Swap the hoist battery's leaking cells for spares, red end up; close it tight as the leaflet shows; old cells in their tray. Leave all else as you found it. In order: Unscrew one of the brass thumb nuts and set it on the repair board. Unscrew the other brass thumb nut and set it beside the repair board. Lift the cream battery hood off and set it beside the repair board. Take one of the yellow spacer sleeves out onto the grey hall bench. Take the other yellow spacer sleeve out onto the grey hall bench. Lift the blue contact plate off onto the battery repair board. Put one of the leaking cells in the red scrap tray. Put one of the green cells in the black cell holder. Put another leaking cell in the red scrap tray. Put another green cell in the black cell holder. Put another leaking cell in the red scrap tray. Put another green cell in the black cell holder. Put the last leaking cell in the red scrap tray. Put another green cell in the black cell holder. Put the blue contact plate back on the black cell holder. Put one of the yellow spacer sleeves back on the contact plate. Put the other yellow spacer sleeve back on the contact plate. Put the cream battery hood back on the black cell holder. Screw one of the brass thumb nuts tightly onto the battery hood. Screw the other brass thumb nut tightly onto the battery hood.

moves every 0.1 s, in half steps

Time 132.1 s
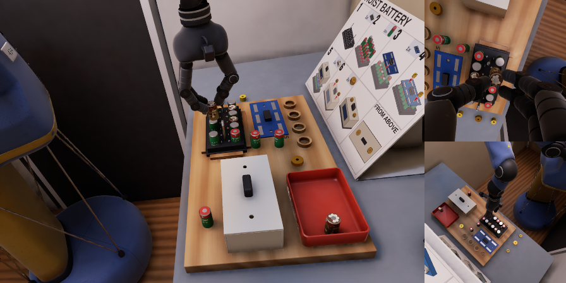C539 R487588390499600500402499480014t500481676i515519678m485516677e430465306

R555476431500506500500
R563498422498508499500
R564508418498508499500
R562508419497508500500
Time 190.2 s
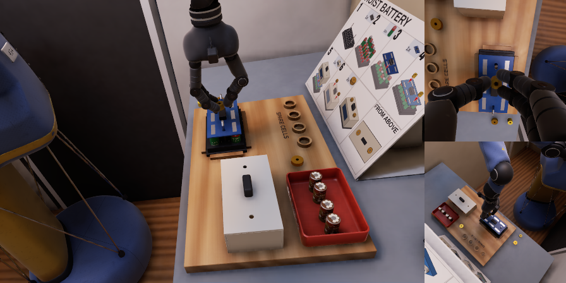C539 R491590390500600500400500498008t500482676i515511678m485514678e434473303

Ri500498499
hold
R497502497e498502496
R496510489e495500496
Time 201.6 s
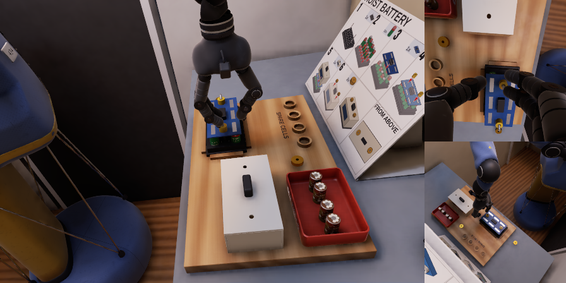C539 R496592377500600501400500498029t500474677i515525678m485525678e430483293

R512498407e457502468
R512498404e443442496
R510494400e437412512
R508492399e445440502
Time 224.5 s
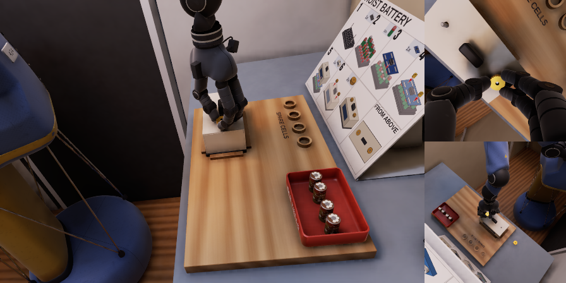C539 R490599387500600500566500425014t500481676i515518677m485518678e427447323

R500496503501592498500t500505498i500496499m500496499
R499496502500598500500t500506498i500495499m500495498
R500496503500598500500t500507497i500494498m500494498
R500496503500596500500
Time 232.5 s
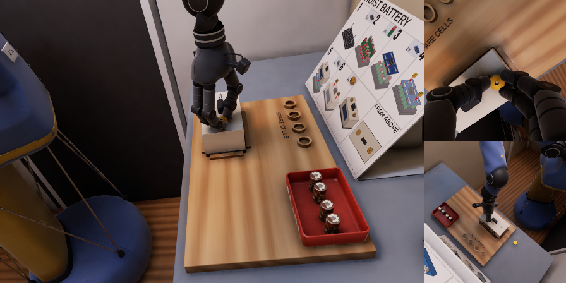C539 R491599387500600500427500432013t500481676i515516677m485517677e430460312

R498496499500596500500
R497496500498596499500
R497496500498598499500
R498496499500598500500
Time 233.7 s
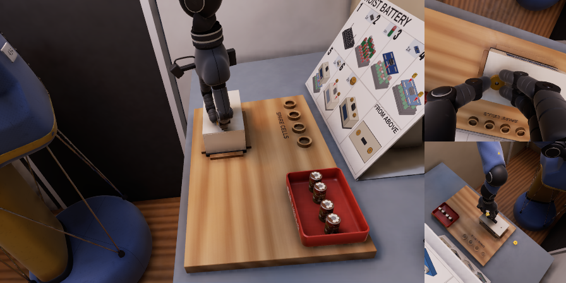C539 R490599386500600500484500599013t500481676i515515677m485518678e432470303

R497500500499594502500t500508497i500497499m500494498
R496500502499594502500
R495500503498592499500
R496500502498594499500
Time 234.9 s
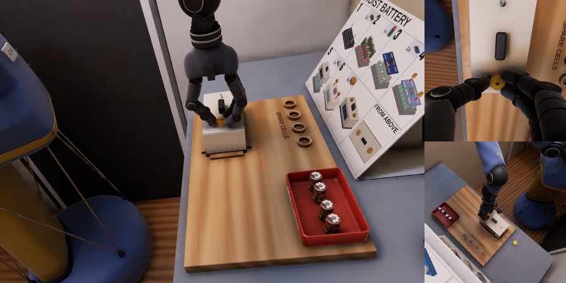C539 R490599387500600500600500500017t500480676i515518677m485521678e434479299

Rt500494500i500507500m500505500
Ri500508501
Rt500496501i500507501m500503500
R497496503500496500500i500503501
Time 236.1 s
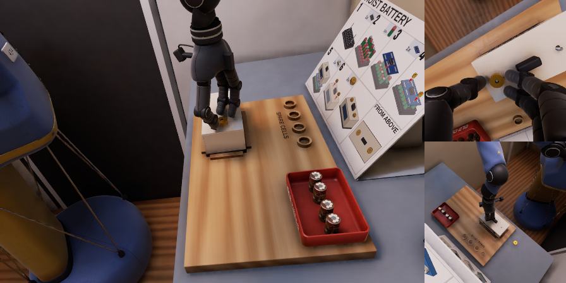C539 R490597386500600500544500590030t500473677i515525678m485526678e432474301

R500498500498406499500
R500498500500406500500
R499496502500408500500e496482510
R499496502498408499500
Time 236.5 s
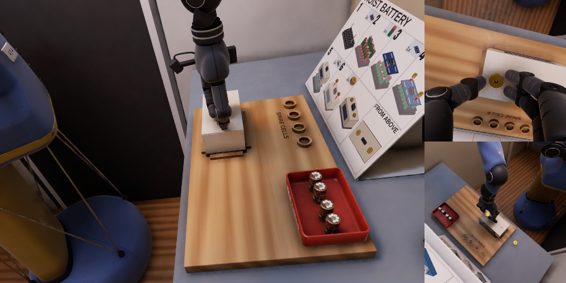C539 R491597386500600500475500597030t500473677i515525678m485525678e431469304

R499496502498404499500
R500496503500404500500
R499496502500404500500
R497498503500404500500
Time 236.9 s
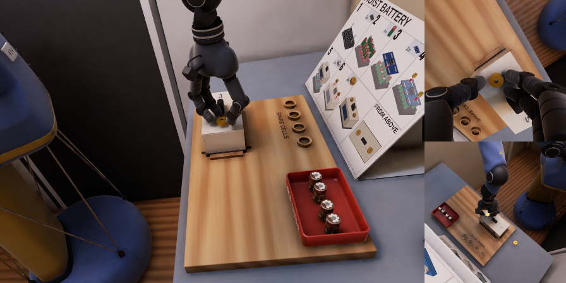C539 R491597386500600500416500555030t500473677i515525678m485525678e430465307

R497498503500404500500
R499496504498404499500
R497496503498402499500
R496496502500402500500
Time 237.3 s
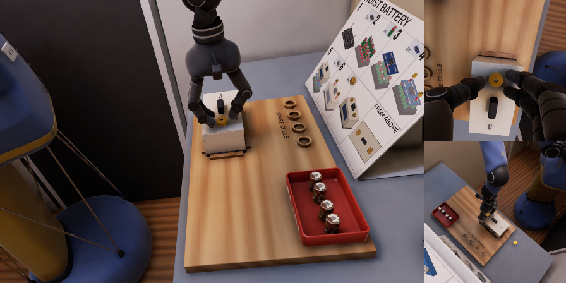C539 R491597387500600499401500485030t500473677i515525678m485525678e430460310

R497496503500404500500
R497496503500402500500e497480519
R496498502500404500500
R496496502500404500500
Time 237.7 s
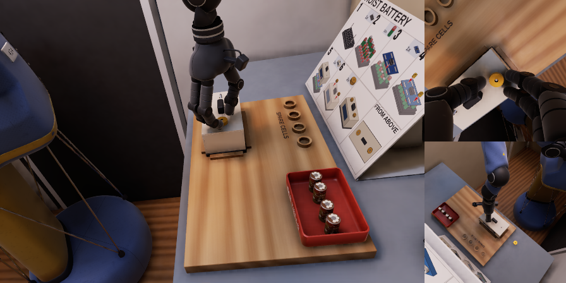C539 R491597387500600500437499422030t500473677i515525678m485525678e429456314

R496496502500404500500
R494496500500404500500
R494498500500402500500
R496500502500402500500
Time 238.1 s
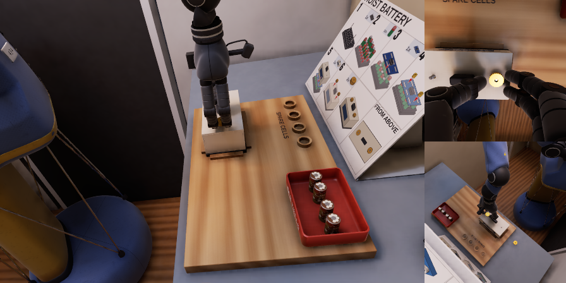C539 R491597387500600500506500400029t500474676i515525678m485525678e427451318

R496502502500404500500t500505500i500495500m500495500
R494502500500404500500e499484520
R494502500500404500500t500505500i500495500m500495500
R496502499500416500500t500504500i500495500m500495500e506514490
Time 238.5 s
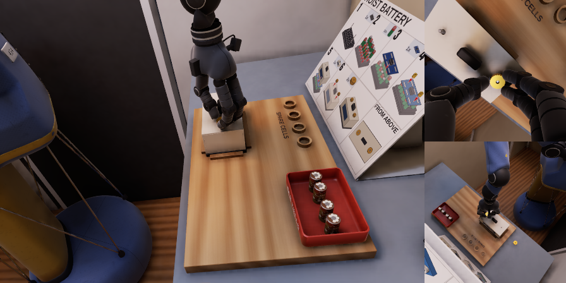C539 R490598387500600499571500430019t500479677i515521678m485521678e426447323

R496504499500432500500t500502500i500499500m500498500e511532472
R497504500501474498500t500505499i500496499m500496499
R497500503500524500500t500507497i500494498m500494498
R497498503500564500500t500509496m500494497
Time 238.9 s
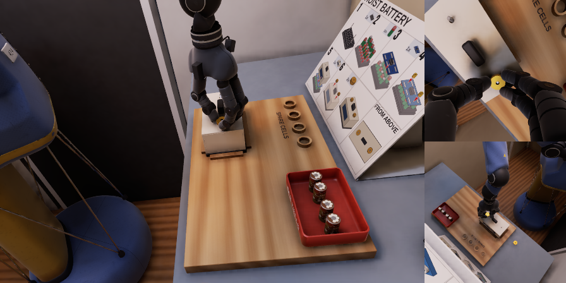C539 R490599387500600500574500433014t500482676i515519678m485518678e428451319

R500498503500586500500t500509497i500493498m500492498
R499496502500596500500
R499496502500596500500i500493498m500493498
R499498502498596499500
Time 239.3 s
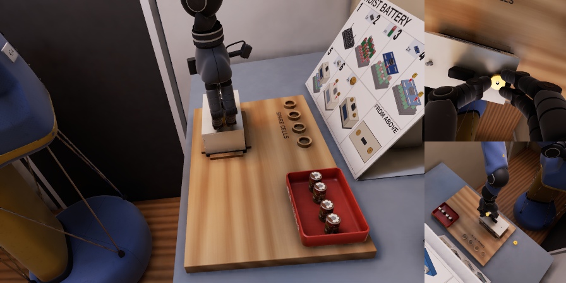C539 R491599387500600500512500401013t500482676i515518678m485517678e429456315

R500498500498598499500t500507497i500494498m500494498
R500496500501598498500m500495498
R500498500501598498500t500506498i500495499
R498498499500598500500
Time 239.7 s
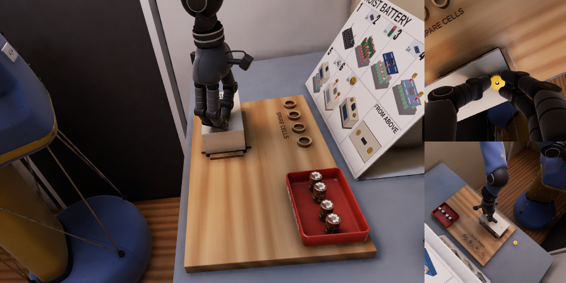C539 R491599387500600500442500419013t500482676i515518678m485517678e430460311

R498496499500598500500m500496499
R498498499500596500500i500496498
R498498499500598500500t500506498m500497499
R497496497500598500500t500505498i500497499
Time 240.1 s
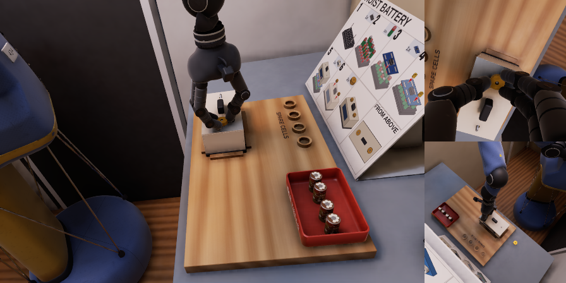C539 R491599387500600500402500479014t500482676i515517678m485517678e432465308

R496498499500598500500
R496498499500598500500t500506498
R496496499500598500500
R496496499500596500500t500507498i500497499e504514490
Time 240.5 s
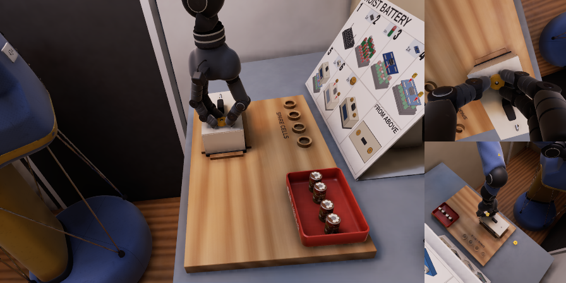C539 R491599386500600500414500550014t500481676i515517678m485517678e432469305

R496498499500594500500e501502498
R494498500500590500500
R494496500500590500500
R497500500500594500500t500506498i500499500m500497499
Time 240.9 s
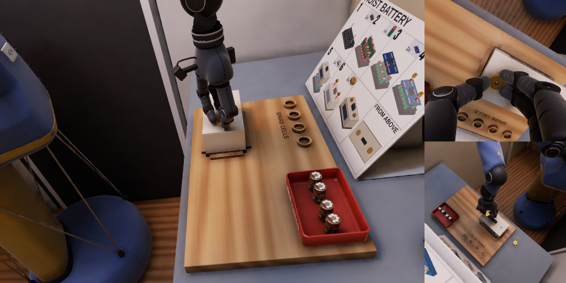C539 R491598386500600500466500594013t500481677i515516677m485517678e432471303

R496502502498594499500t500505498
R496502502498594499500t500504498i500501500m500498499
R496500502500594500500t500503498
R496500502500594500500t500504498
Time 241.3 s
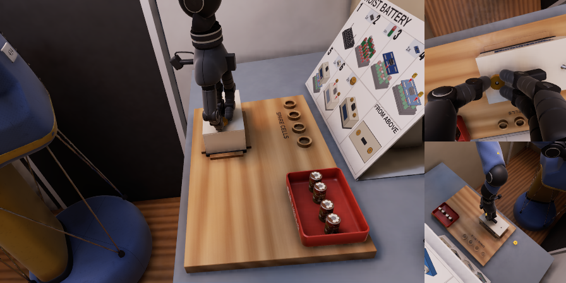C539 R490599386500600500535500593014t500481676i515516677m485519678e433475301

R496502502500592500500t500506498i500499500m500495499
R495500503499592502500t500509497i500497499m500492497
R496500505499594502500
R496500505500594500500
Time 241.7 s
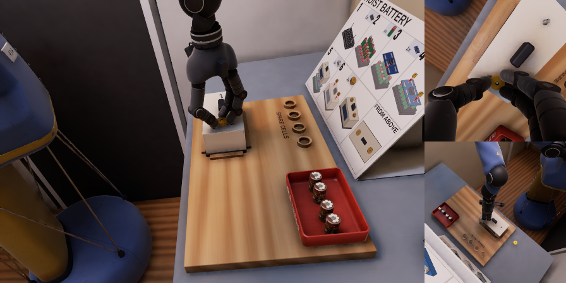C539 R490599386500600500588500548013t500482676i515516677m485518678e434478300

R497500503500586500500t500505498i500498499m500496499
R497500503500574500500t500501500i500499500m500499500
R497498503498554499500t500499500i500501500m500502500
R497500500498526499500t500497500i500503500m500503500
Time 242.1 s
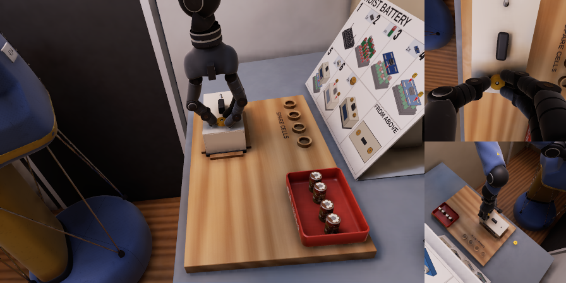C539 R490599387500600499600500502015t500481676i515517677m485520678e435480299

R497500500500508500500t500496500i500504500m500504500
Rt500493500i500507500m500506500
Rt500493500i500508500
R496496502500492500500t500493500i500505500m500503500
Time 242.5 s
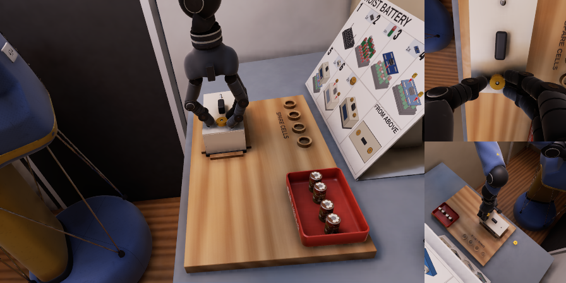C539 R490599387500600500600500501028t500474676i515525677m485525678e435480299

R497494500500472500500t500495500
R500492500500448500500t500499500
R500492500500426500500
R497490500498412499500t500502500
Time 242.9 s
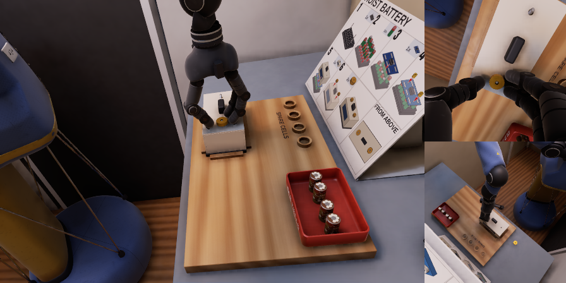C539 R490598386499600500590501544031t500472676i515526677m485526678e434479300

R497488500498406499500
R498488499500406500500
R500492500500406500500i500500501
R500496500500406500500
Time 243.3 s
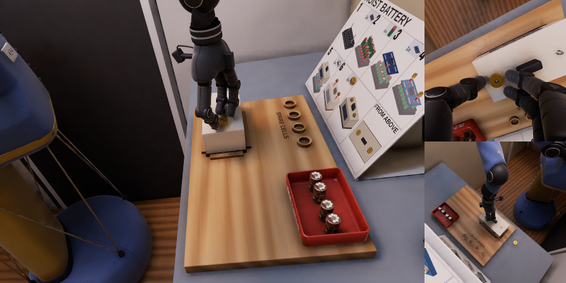C539 R490597386500600500539500592030t500473676i515525677m485526678e432475301

R500498500499406502500
R499498502497404500500i500501501
R499498502498404499500
R499496502500406500500
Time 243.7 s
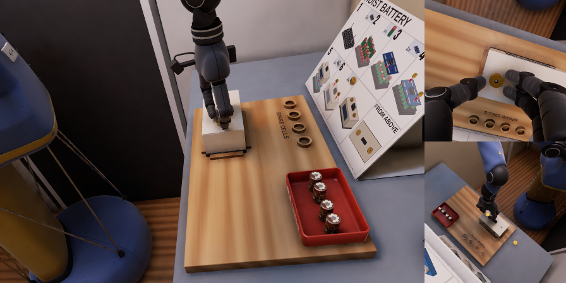C539 R491597386500600499468501595030t500473676i515526679m485524677e432471303

R499496502500406500500
R499498502500406500500m500502501
R499500502500406500500m500502501
R500502503500406500500t500504500i500493499m500496500
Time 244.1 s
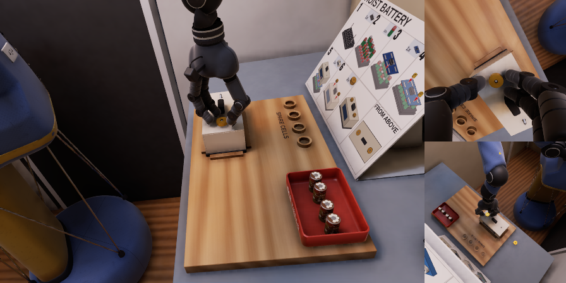C539 R491597386500600500414500550030t500473676i515526679m485526678e431467305

R497502503498406499500m500495500
R497504503498408499500m500495500e501482514
R497504503500424500500t500504501i500496500m500495500
R500502503500448500500i500497500m500496500
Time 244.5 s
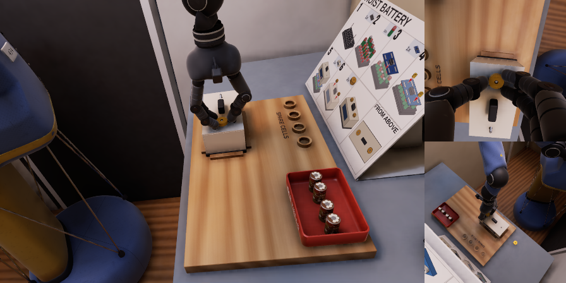C539 R491599387500600499400500491019t500478677i515519678m485520678e431463309

R500500500500496500500t500504500
R498498499501540498500t500501499i500498499m500499499
R496498499501572498500t500504497i500496498m500496498
R496498499500588500500t500507497i500494498m500494498
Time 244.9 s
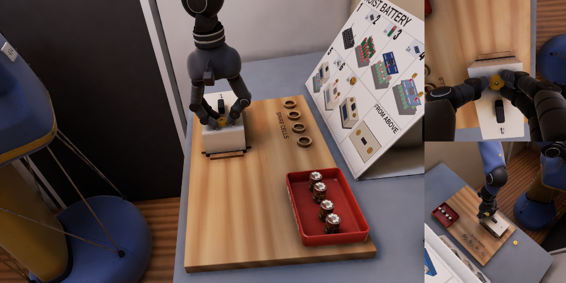C539 R491599386500600500403500525015t500480676i515517677m485518677e431465307

R497498500500594500500m500494498
R496498499500594500500t500508497m500494498
R496498499500594500500i500495498
R496498499500594500500m500494498
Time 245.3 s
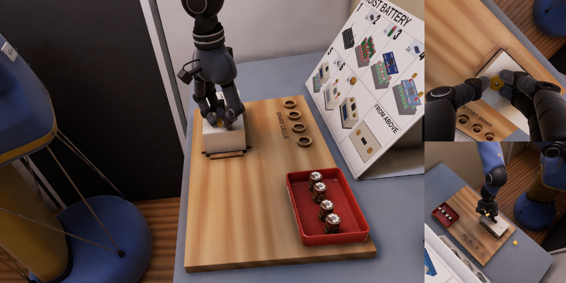C539 R491599386499600500443500582013t500481675i515515677m485518678e432470304

R496498502501596498500i500496499
R497504500498598499500t500507498
R497504500497596500500
R496504502499596502500
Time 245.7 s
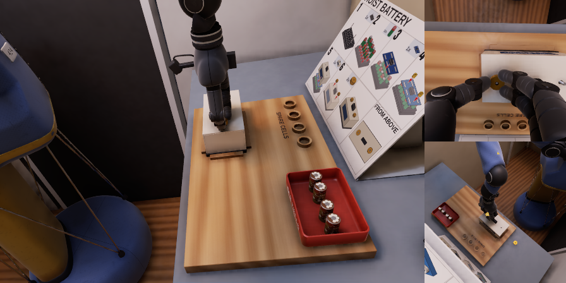C539 R490599386500600500512500599013t500481675i515514676m485518678e433474301

R496502502499596502500
R496502502500596500500
R496504502500596500500m500491497
R496504502500596500500
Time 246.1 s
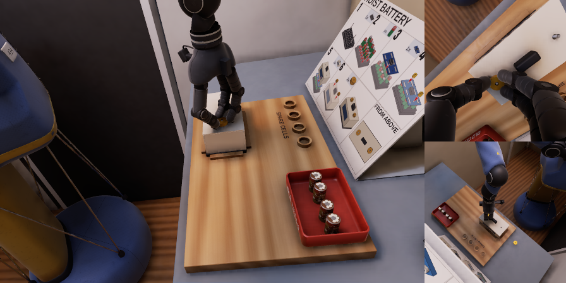C539 R490599386500600500575500566012t500481676i515513676m485519678e434478300

R496504502500594500500
R496504502500592500500t500505498m500492498
R497504500500578500500t500502499i500501500m500497499
R497502497500558500500t500499500m500499500
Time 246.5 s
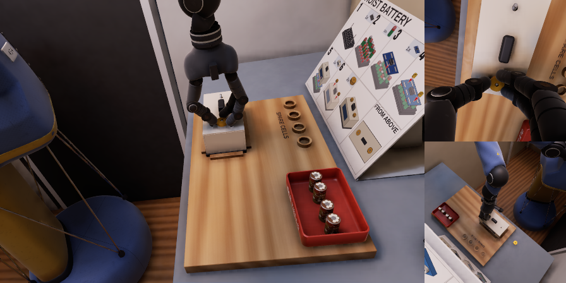C539 R490599387500600500599500510012t500481675i515510675m485521678e435480299

R495502496499534502500t500497500i500505501m500501499
Rt500496500i500507501m500502499
Rt500495500i500509502m500503499
R497500495498500499500t500495501i500516504m500503500
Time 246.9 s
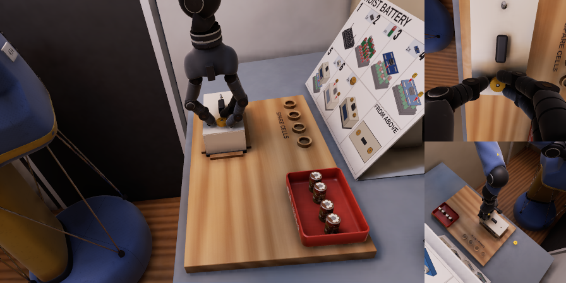C539 R489599387500600500600500501019t500477675i515511674m485524678e435481299

R498500496i500519505m500503500
Rt500497501i500519504m500501500
R497500500500496500500i500507501
R497498500500476500500t500497501i500502501
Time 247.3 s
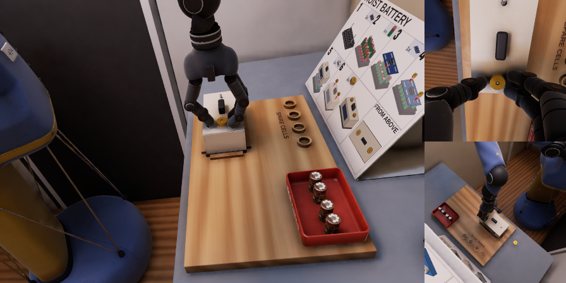C539 R490599387500600500600500501030t500475676i515529678m485526678e435481299

R497496500500454500500
R498492499497430500500i500499500
R498490499497414500500i500498500
R497488500500408500500i500497500
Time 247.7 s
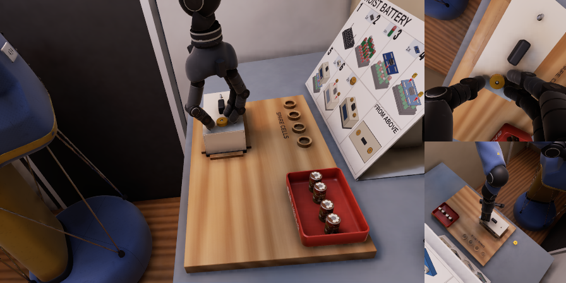C539 R490598386500600499583501555032t500472677i515528679m485526678e434478300

R498488499500406500500t500501500
R498490499500406500500
R497494503500406500500
R500496503497406500500i500501500
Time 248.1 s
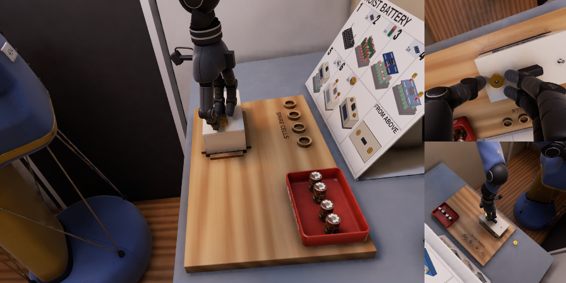C539 R490597386500600500527500596030t500473677i515524678m485526678e432475301

R502498501497408500500
R500498500500408500500
R498498499500406500500
R499496502500406500500
